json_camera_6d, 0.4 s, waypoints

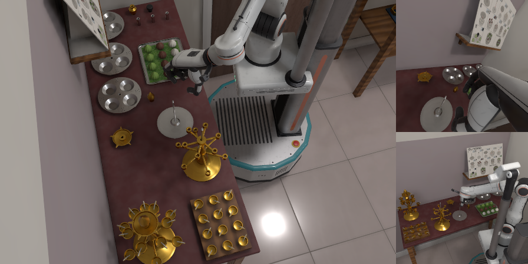R -60 -165 1402, -15 58 80, -83 -52 23, 28, tips 24 32 154, 23 100 156, 8 62 105, -14 57 93, -30 56 84. Base. Camera 1358, 0 -47 -88
{"arm": {"position": [-0.060, -0.165, 1.402], "rotation": [-0.545, 0.625, -0.558, -0.825, -0.517, 0.226], "gripper": 0.028, "thumb": [0.024, 0.032, 0.154], "index": [0.023, 0.100, 0.156], "middle": [0.008, 0.062, 0.105], "ring": [-0.014, 0.057, 0.093], "little": [-0.030, 0.056, 0.084]}, "base": [0.000, 0.000, 0.000]}

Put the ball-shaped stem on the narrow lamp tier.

{"arm": {"position": [-0.130, -0.279, 1.503], "rotation": [-0.757, 0.416, -0.504, -0.602, -0.744, 0.291], "gripper": 0.028, "thumb": [0.024, 0.032, 0.154], "index": [0.023, 0.100, 0.156], "middle": [0.008, 0.062, 0.105], "ring": [-0.014, 0.057, 0.093], "little": [-0.030, 0.056, 0.084]}, "base": [0.000, 0.000, 0.000]}
